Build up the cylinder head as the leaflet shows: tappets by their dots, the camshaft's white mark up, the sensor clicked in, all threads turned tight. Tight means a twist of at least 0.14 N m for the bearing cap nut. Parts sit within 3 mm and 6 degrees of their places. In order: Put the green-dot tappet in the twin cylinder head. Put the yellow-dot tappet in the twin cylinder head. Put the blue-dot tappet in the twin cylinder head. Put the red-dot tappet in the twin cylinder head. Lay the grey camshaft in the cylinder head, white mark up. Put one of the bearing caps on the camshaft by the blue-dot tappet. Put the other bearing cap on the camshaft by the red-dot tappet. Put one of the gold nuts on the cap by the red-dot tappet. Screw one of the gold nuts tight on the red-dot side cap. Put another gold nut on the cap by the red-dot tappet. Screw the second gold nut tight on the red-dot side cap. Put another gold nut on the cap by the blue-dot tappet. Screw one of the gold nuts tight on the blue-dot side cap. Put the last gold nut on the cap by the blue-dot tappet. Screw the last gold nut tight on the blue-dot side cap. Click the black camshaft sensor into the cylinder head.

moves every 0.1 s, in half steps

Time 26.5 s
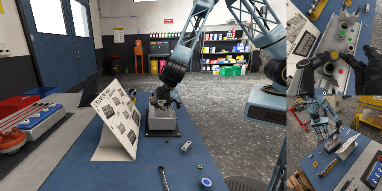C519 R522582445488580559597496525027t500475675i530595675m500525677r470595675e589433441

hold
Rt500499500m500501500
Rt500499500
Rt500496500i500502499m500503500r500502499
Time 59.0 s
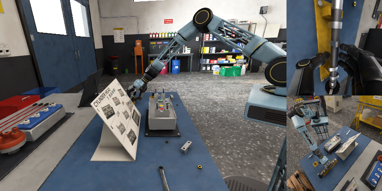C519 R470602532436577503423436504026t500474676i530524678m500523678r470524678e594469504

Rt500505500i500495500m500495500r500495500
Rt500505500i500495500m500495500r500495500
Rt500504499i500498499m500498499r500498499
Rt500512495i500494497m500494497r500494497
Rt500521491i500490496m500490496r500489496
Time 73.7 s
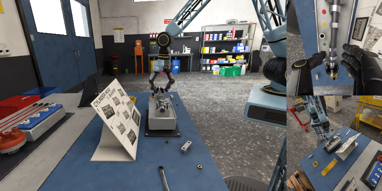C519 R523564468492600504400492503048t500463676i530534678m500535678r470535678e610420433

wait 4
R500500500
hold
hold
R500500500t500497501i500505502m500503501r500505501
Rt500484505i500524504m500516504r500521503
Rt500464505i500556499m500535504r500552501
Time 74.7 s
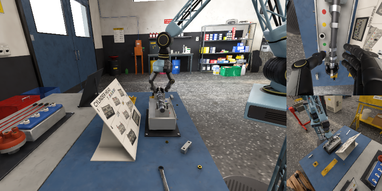C519 R523564468492600504400492503056t500460677i530540680m500539680r470540679e610420433

Rt500451500i500570488m500543501r500576484
Rt500458496i500559482m500540496r500567476
Rt500472494i500533484m500525495
Rt500487496i500516489r500518487
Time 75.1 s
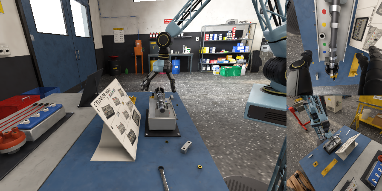C519 R523564468492600504400492503150t500413678i530612667m500586679r470618662e610420433

Rt500494498i500512490
hold
R500498500t500502499m500497500
R500492500t500507500m500493500
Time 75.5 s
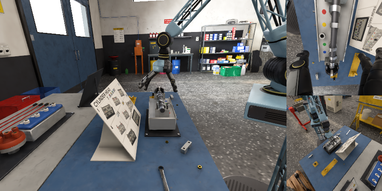C519 R523564468492600504400492503152t500408676i530624658m500589678r470625657e610420433

R502484506t500510500m500490500
R507476515497504500500t500511500m500489500
R515472534493514501500t500510500m500490500
R525476560486524501500t500508499m500490499
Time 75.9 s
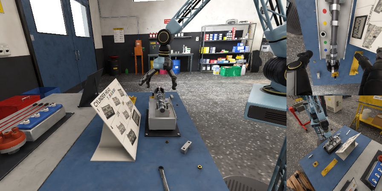C519 R524560471492600503401492507132t500420677i530624657m500576678r470625657e613419434

R536484586481534502500t500507499m500489499
R544494606477542503500t500506500m500489500
R550500616477548506500t500507500m500489500
R553500619478548508500t500507500m500494501
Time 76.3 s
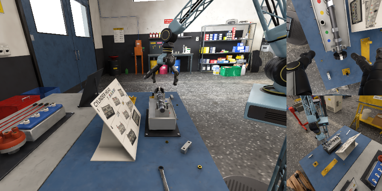C519 R532558490489599491407493535112t500428676i530624657m500563678r470625657e615419444

R553500619478548510500t500508499m500495500e505512557
R551502618476548512500t500509500m500495500
R550508613479548515500t500509500
R551512611481548515500t500499500
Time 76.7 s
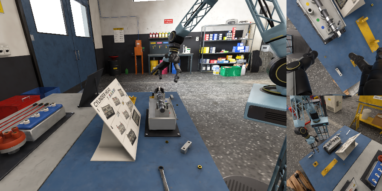C519 R542559514477595481425495566097t500437676i530624657m500557678r470625657e617422457

R550530603483550517500t500507500i500496504m500484499r500496504
R543554594484550518500t500499500i500501500m500499500r500501500
R541578585486550521500t500504500m500502500
R539590577488550523500t500503500
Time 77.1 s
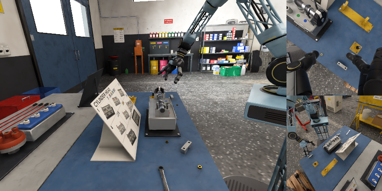C519 R550568534459589481453497588090t500439676i530624658m500552678r470624658e618427472

R538596572490550523500
R537600571493550523500e520550595
R532598565496546524500e523554592
R528592554498542523500e524556586
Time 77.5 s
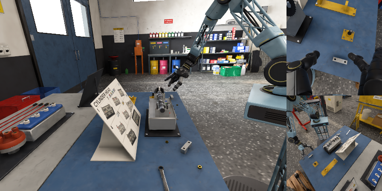C519 R557587549441580493485498599090t500442676i530623658m500555678r470624658e622437491

R523576541500532516500e519548572
R514556524500520510500e512536550
R505534509502510506500
R501518502
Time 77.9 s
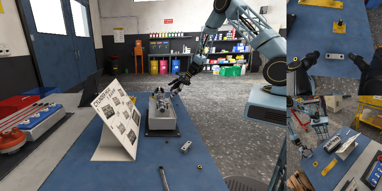C519 R560600555434575503502498600090t500442676i530623658m500555678r470624658e624445502

hold
R499500498500500500500
hold
hold
R498506501
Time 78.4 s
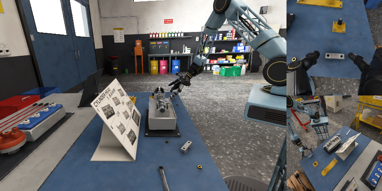C519 R560600555433575503502498600090t500442676i530623658m500555678r470624658e624446503

R497514503500502500500
R495526504
R495532504
R497532503
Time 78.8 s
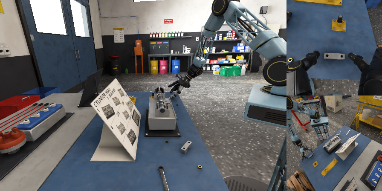C519 R559605556433575504503498600090t500442676i530623658m500555678r470624658e623449506

R498526501
R500518500
hold
hold
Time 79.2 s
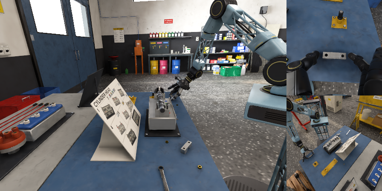C519 R559609556433575504503498600090t500442676i530623658m500555678r470624658e622452508

hold
R502500499
hold
Rt500501500m500498500
Rt500505500m500495500
hold
